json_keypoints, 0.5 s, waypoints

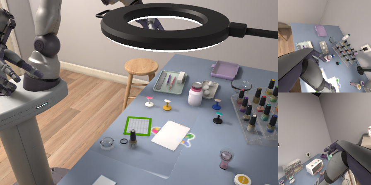R 404 -44 311, 79 37 -49, 56 -77 32, 106, tips 16 -12 136, 28 115 137, 6 116 138, -18 116 134. L 440 483 291, 78 -35 -52, 2 -81 58, 50, tips 17 -1 138, 27 -100 140, 5 -36 96, -11 -30 86. Camera 1043 -270 641, -59 61 -53, 72 69 0
{"right": {"points": [308.8, -88.3, 369.8, 368.7, 3.6, 290.4, 438.5, -92.6, 331.0], "thumb": [16.4, -12.1, 135.7], "index": [28.4, 114.7, 137.3], "middle": [5.5, 115.7, 137.9], "ring": [-17.6, 115.8, 133.9]}, "left": {"points": [346.5, 525.3, 353.6, 440.6, 454.2, 311.9, 439.4, 511.5, 271.0], "thumb": [16.8, -0.8, 138.1], "index": [26.9, -99.5, 139.7], "middle": [5.5, -35.8, 96.4], "ring": [-10.9, -30.2, 86.0]}}

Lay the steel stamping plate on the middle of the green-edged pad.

{"right": {"points": [309.0, -88.4, 369.7, 368.9, 3.6, 290.4, 438.7, -92.7, 330.8]}, "left": {"points": [454.0, 512.0, 269.1, 493.9, 408.4, 209.0, 524.2, 471.1, 172.5], "thumb": [16.7, 3.3, 136.9], "index": [28.0, -105.5, 138.2], "middle": [5.5, -36.8, 98.6], "ring": [-10.9, -30.2, 88.3]}}
